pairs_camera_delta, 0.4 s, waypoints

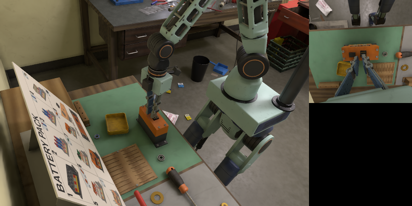R -10 30 968, -11 74 67, 68 54 -49, 14. Base. Camera 795, 11 -74 -67

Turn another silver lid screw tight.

position x=-9 y=-12 z=+12 rotation rx=+5.8 ry=-40.8 rz=-37.2 | base forward=+0 left=+0 turn_left=+0.0
